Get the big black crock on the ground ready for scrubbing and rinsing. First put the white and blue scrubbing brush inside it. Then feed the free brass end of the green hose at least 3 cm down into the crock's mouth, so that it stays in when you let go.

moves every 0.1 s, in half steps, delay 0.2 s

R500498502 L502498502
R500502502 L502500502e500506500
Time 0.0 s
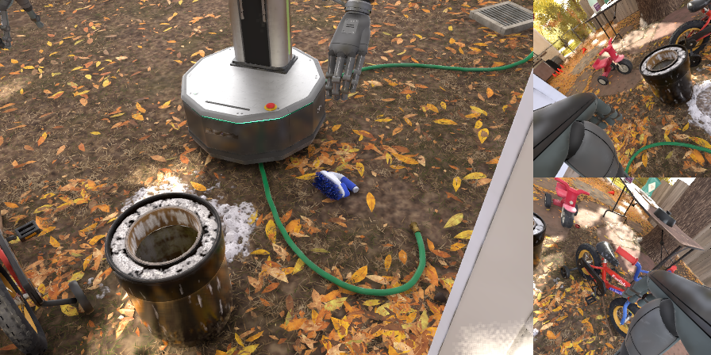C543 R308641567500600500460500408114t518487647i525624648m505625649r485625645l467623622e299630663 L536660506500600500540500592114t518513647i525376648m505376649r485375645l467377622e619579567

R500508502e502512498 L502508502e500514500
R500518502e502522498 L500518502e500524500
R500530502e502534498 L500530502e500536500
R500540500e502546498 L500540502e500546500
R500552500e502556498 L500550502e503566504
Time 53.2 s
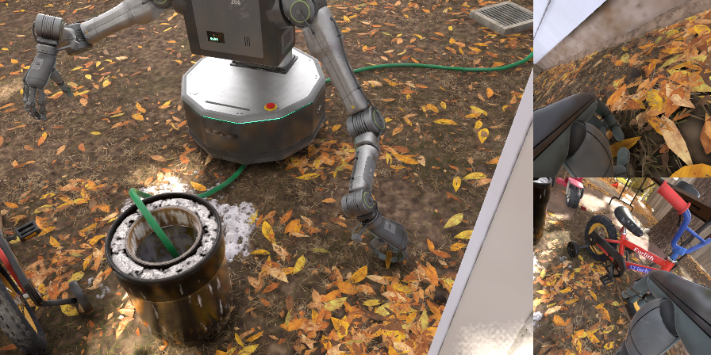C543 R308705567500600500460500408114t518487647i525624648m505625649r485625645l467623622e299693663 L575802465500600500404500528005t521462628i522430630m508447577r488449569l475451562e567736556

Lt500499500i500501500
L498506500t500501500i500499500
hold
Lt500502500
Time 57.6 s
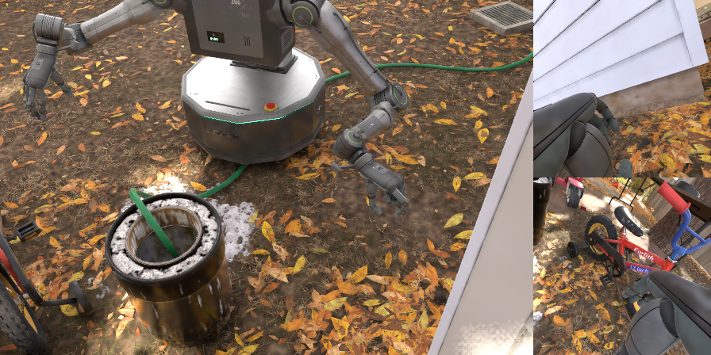C543 R308705567500600500460500408114t518487647i525624648m505625649r485625645l467623622e299693663 L572757472517587453428543555029t519477628i519411629m508448588r488452578l474453571e591732584

hold
hold
hold
hold
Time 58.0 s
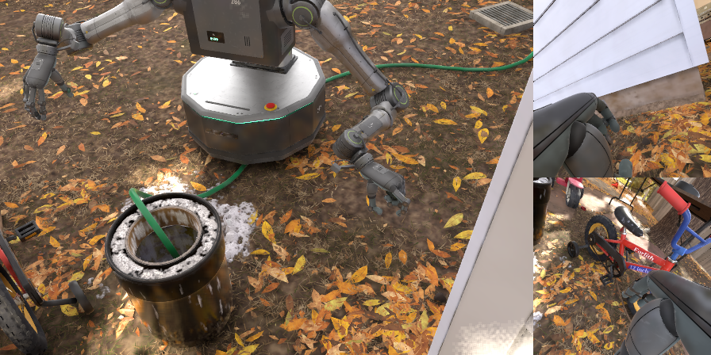C543 R308705567500600500460500408114t518487647i525624648m505625649r485625645l467623622e299693663 L572757472517587453428543555029t519477628i519411629m508448588r488452578l474453571e591732584

hold
hold
hold
hold
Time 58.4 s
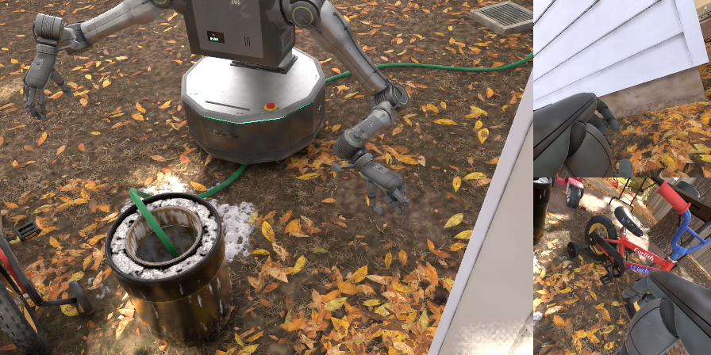C543 R308705567500600500460500408114t518487647i525624648m505625649r485625645l467623622e299693663 L573757472517587453428543555029t519477628i519411629m508448588r488452578l474453571e591732584

hold
hold
hold
hold
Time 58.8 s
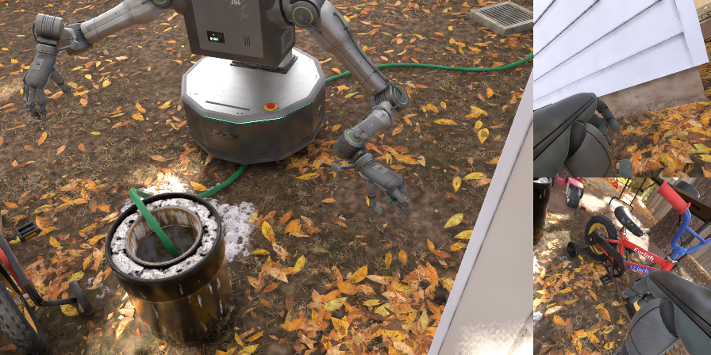C543 R308705567500600500460500408114t518487647i525624648m505625649r485625645l467623622e299693663 L573757472517587453428543555029t519477628i519411629m508448588r488452578l474453571e591732584

hold
hold
hold
hold
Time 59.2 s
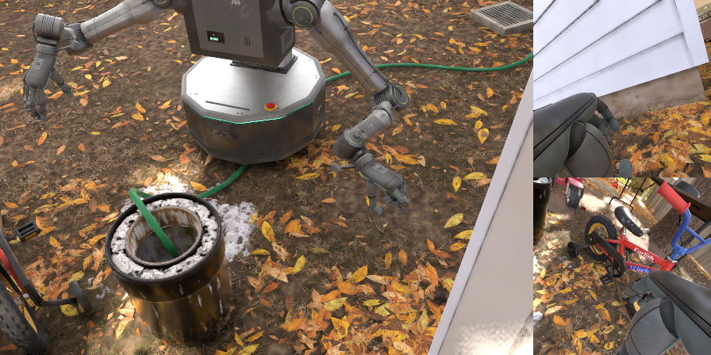C543 R308705567500600500460500408114t518487647i525624648m505625649r485625645l467623622e299693663 L572757472517587453428543555029t519477628i519411629m508448588r488452578l474453571e591732584

hold
hold
hold
hold
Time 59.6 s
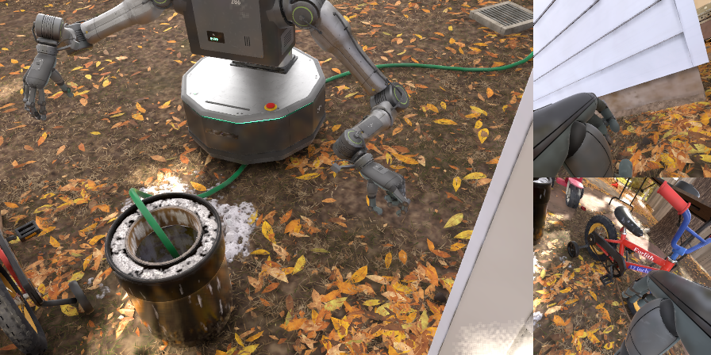C543 R308705567500600500460500408114t518487647i525624648m505625649r485625645l467623622e299693663 L572757472517587453428543555029t519477628i519411629m508448588r488452578l474453571e591732584

done
